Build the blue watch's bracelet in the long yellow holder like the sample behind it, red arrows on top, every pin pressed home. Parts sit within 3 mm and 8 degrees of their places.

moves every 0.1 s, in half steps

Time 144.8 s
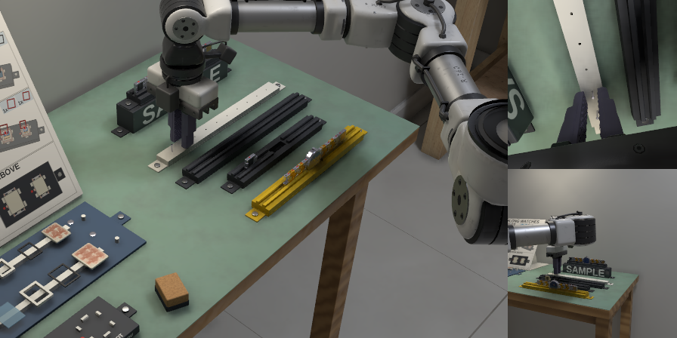C538 R483710528500600501579500438014e573655535

hold
hold
hold
hold
R500480500
R504462497e502476498
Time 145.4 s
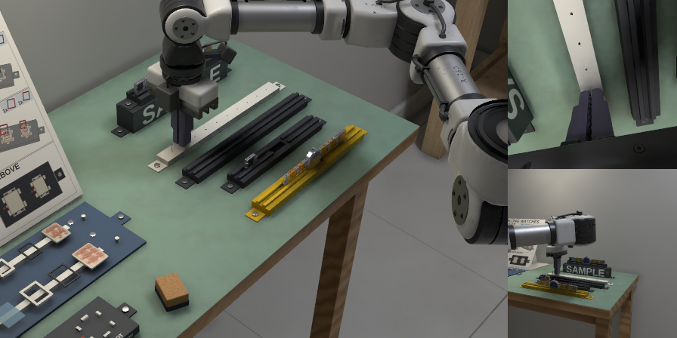C538 R483709528500600501579500438002e573655535

R515458493
R532466486
R558472472
R578474460e574486504
R595484453e588486501
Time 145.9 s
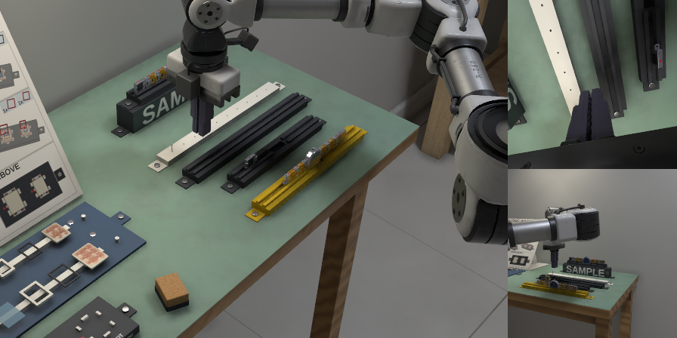C538 R493701523500600501579501438002e583650535

R600492450e589488497
R602500448e591500495
R600502450e590504491
R593502453e583506488
R581502458e573504486
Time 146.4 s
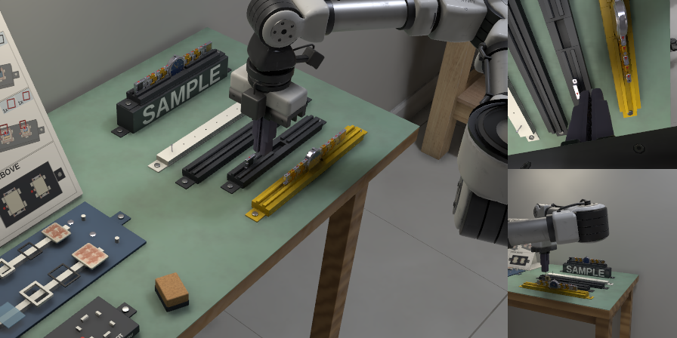C538 R518700511500600501579501438002e605649534

R559504468e553502488
R537508481e533502492
R517508491
R506508497
hold
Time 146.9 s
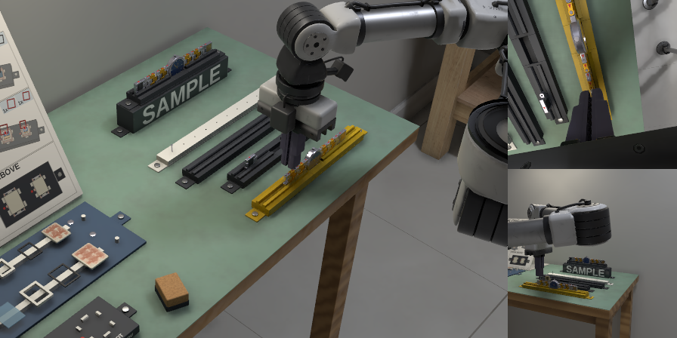C538 R527701506501600501579500438002e613650532

hold
hold
R498502500
R498504500
R498506500
R500506502
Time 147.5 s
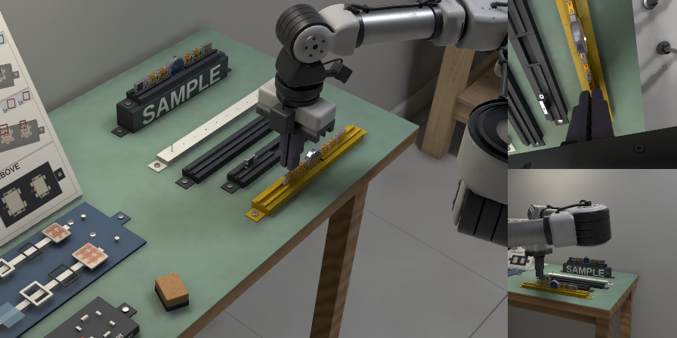C538 R527702506501600501579500438002e613650532

R500506500
R500506500
R500504500
hold
hold
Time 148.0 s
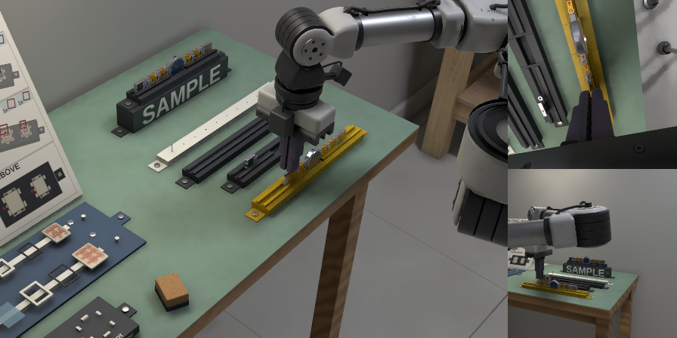C538 R527703506501600501579500438002e613651532

hold
R500506500
R500510500
R500512500
R500510500
